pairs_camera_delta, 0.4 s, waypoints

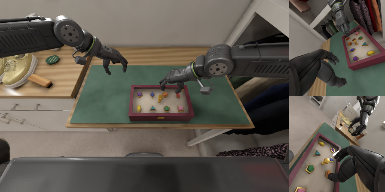R 112 -27 467, 0 50 87, -95 -28 16, 45, tips 12 11 105, 20 68 105, 5 68 105, -8 34 52, -18 33 47. L -119 -108 468, 1 54 84, -94 29 -18, 50, tips 13 -8 105, 20 -70 106, 5 -71 105, -8 -34 55, -18 -33 50. Base. Head 0 57. Camera 538, 0 -54 -84

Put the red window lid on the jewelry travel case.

R: position x=+55 y=-6 z=-11 rotation rx=-0.4 ry=-0.1 rz=-0.2 grip=+5 thumb thumb_x=+0 thumb_y=-3 thumb_z=+0 index index_x=+0 index_y=+3 index_z=+0 middle middle_x=+0 middle_y=+3 middle_z=+0 ring ring_x=+0 ring_y=+0 ring_z=+3 little little_x=+1 little_y=-1 little_z=+3 | L: position x=+1 y=+0 z=+0 rotation rx=+0.0 ry=-0.1 rz=+0.0 grip=+1 thumb thumb_x=+0 thumb_y=+0 thumb_z=+0 index index_x=+0 index_y=+0 index_z=+0 middle middle_x=+0 middle_y=+0 middle_z=+0 ring ring_x=+0 ring_y=+0 ring_z=+0 little little_x=+0 little_y=+0 little_z=-1 | base forward=+0 left=+0 turn_left=+0.0
